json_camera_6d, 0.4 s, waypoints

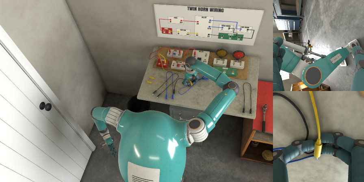R 382 -53 1776, 17 56 81, 90 -43 11, 5, tips 0 -13 129, 12 9 130, -12 9 130. L -166 510 1996, 46 86 -22, -5 27 96, 126, tips 0 75 145, 12 -74 147, -12 -74 147. Base. Camera 2340, -16 -56 -82
{"right": {"position": [0.382, -0.053, 1.776], "rotation": [-0.413, -0.709, 0.571, 0.895, -0.432, 0.111], "gripper": 0.005, "thumb": [0.000, -0.013, 0.129], "index": [0.012, 0.009, 0.130], "middle": [-0.012, 0.009, 0.130]}, "left": {"position": [-0.166, 0.510, 1.996], "rotation": [-0.886, 0.431, -0.169, -0.053, 0.269, 0.962], "gripper": 0.126, "thumb": [0.000, 0.075, 0.145], "index": [0.012, -0.074, 0.147], "middle": [-0.012, -0.074, 0.147]}, "base": [0.000, 0.000, 0.000]}

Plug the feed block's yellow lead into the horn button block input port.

{"right": {"position": [0.381, -0.056, 1.771], "rotation": [-0.413, -0.708, 0.573, 0.895, -0.431, 0.112], "gripper": 0.000, "thumb": [0.000, -0.010, 0.128], "index": [0.012, 0.007, 0.129], "middle": [-0.012, 0.006, 0.129]}, "left": {"position": [-0.166, 0.510, 1.997], "rotation": [-0.886, 0.431, -0.170, -0.053, 0.270, 0.962], "gripper": 0.126, "thumb": [0.000, 0.075, 0.145], "index": [0.012, -0.074, 0.147], "middle": [-0.012, -0.074, 0.147]}, "base": [0.000, 0.000, 0.000]}
